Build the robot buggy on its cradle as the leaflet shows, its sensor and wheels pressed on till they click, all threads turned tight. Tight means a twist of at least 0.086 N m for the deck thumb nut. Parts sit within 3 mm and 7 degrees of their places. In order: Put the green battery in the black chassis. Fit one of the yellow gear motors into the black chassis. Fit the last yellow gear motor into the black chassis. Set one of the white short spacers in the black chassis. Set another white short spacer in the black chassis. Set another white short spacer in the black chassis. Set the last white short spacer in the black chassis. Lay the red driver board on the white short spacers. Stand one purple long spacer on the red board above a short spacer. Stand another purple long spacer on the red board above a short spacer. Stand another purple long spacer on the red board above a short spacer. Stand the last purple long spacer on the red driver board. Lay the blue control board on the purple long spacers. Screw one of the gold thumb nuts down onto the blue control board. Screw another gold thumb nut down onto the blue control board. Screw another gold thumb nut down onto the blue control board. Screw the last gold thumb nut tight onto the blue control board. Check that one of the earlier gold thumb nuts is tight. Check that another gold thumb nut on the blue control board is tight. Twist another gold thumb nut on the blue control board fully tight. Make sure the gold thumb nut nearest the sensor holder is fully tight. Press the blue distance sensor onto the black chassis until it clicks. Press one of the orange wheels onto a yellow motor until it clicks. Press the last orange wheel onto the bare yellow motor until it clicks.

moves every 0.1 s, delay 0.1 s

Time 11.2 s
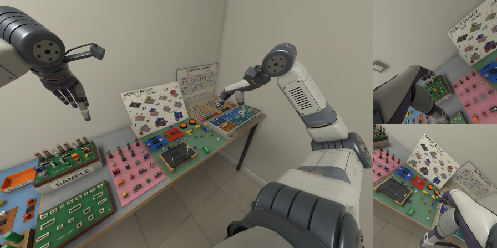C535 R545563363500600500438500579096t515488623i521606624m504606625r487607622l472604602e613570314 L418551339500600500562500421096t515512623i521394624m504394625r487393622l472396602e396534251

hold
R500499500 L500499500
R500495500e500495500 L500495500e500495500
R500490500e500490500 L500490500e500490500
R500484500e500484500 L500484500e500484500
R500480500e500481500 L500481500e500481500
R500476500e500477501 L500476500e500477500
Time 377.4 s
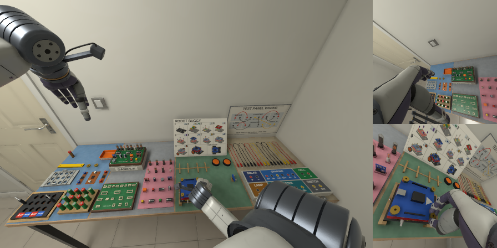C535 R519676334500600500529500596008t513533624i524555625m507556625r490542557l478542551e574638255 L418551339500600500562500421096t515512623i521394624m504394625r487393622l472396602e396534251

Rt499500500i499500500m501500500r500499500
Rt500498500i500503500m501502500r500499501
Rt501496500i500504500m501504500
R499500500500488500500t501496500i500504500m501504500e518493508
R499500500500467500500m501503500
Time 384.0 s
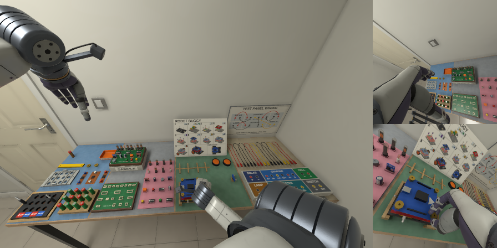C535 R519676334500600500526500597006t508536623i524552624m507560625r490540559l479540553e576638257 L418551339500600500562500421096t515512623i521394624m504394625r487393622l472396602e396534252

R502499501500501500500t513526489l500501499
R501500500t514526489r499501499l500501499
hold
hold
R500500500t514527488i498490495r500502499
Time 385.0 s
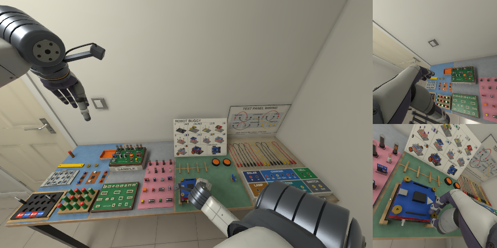C535 R519676334500600500528500596008t509535624i524554625m506560626r490542556l478541551e575638257 L418551339500600500562500421096t515512623i521394624m504394625r487393622l472396602e396534251

Rt500496500i500505500m500504500
R501495500500499500500t504495500i500509500m500505499r500500503l500500502
R500489501500497500500t505496501i500510501m500503500r500499503l500499503
R500488506500492500500t505498501m500501500r500499507l501497504
R500492512500488500500i500502500m500499500l501498505
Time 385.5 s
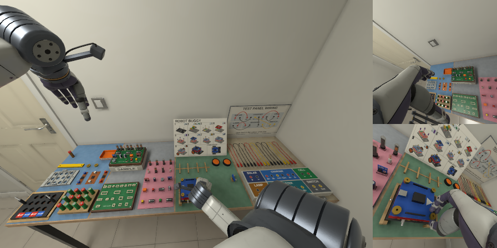C535 R518673334500600499526501597022t512529624i524564625m506566625r490541559l478540553e577637258 L418551339500600500562500421096t515512623i521394624m504394625r487393622l472396602e396534251

R500495516500485500500
R499497518500483500500t501501500r500500502l500501503
R499498519500482500500r500500502l500500502
R500499519500482501500
R500500519500483501500
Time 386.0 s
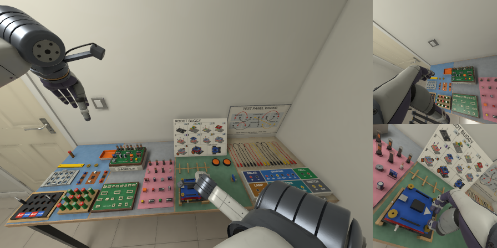C535 R518671343501600499497501600021t514529624i524564625m506565625r490541565l479539559e586633269 L418551339500600500562500421096t515512623i521394624m504394625r487393622l472396602e396534251

R500500519500482500500r500500501
R499501519500482500500
R499502518500482500500e519483528
R500504516500484501500
R500505513500486501500
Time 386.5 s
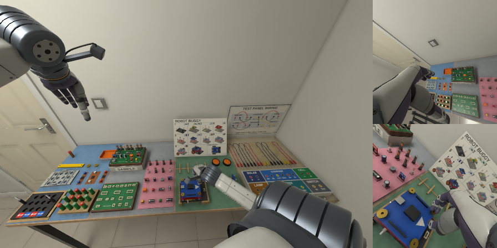C535 R518671352501600499466501594021t515529624i524565625m506565625r490541566l479539559e595625283 L418551339500600500562500421096t515512623i521394624m504394625r487393622l472396602e396534251

R500508508500490500500
R500511504500493500500
R500509501500496500500
hold
hold
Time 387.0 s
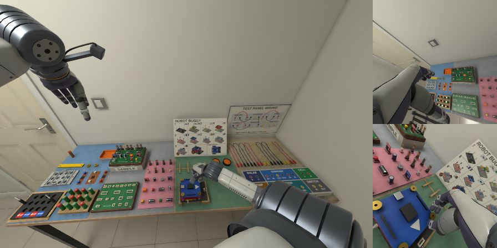C535 R518675355501600499453501588021t515529624i524565625m506565625r490541566l479539559e597623286 L418551339500600500562500421096t515512623i521394624m504394625r487393622l472396602e396533251

hold
Rt500505500i500496500m500495500
hold
Rt500505500i500496500m500495500
Rt500500499i500496500m500495500
Ri500496500m500495500
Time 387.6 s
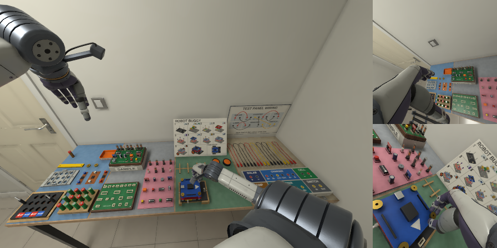C535 R518675355501600499453501588013t514532625i524560625m506560625r490541566l479539559e597623286 L418551339500600500562500421096t515512623i521394624m504394625r487393622l472396602e396534251

Ri500498501m500500499
Rt501512497i499498499m500497498r500500499
Rt503523493i498493497m499492496r500500497l501501498
Rt504532487i498488494m499487493
Rt504529488i498487494m499486493r500500497l501501497
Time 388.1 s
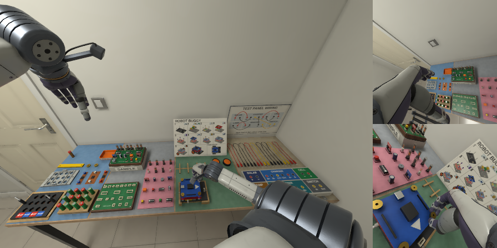C535 R518676355501600499453501588009t514535624i523559625m506558625r490541564l479539558e597623286 L418551339500600500562500421096t515512623i521394624m504394625r487393622l472396602e396534251

R499500501500508500500i498486494r500500497
R499500501500528500500i497488495l500500498
R499500501500546500500r500500497l500500498
R500500501500555499500
R499499500500548499500t510527488r500501497l500501498
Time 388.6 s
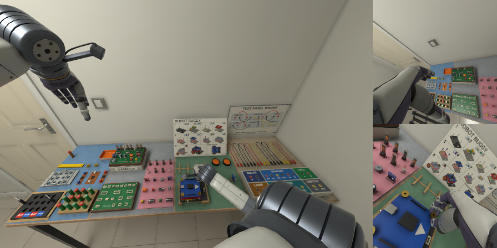C535 R517676356500600499505501600007t510536623i523557624m505557624r490541560l479540554e578636276 L418551339500600500562500421096t515512623i521394624m504394625r487393622l472396602e396534252

R499499500501528499500
Rr500501498l500501498
R502500501500502499500
Rt513526489m500485493r499501498l500501498
hold
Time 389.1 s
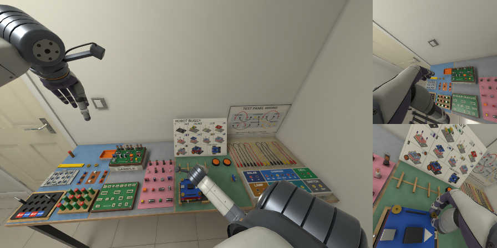C535 R517676355500600499529501596006t509536623i523556624m505558625r490542557l478541552e568640273 L418551339500600500562500421096t515512623i521394624m504394625r487393622l472396602e396534251

hold
Rt508517494i499493497m500491496
Rt501503499i500499499m500498499r500500501l500500501
Rt500498500i500502500m500502500
Rt500497500i500504500m500504500
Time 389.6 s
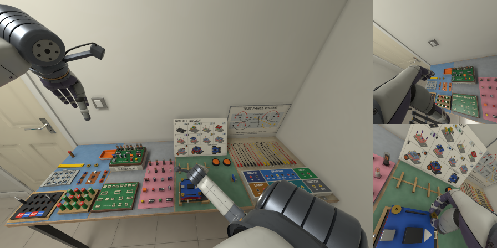C535 R517676355501600499529501596009t509534623i524557624m505559625r490542557l478542552e569640273 L418551339500600500562500421096t515512623i521394624m504394625r487393622l472396602e396534251

Rt501497500i500504500m500504500
hold
Rm500501500
Rt502498500i500501501r500500502l500500501
Rt504498501i500502501m501501500l501497503
Rr500498506l501499503
